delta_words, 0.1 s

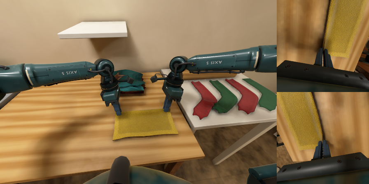R 131 383 334, -13 96 -23, -6 22 97, 4. L -90 383 314, 18 96 -21, 7 -22 -97, 5. Base. Head -8 40. Camera 1190, 0 64 76, 100 0 0

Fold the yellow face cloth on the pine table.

R down 2 away 1 tipnear 1 close 4 L down 2 away 1 tipaway 0 open 2 B500500500 E500501
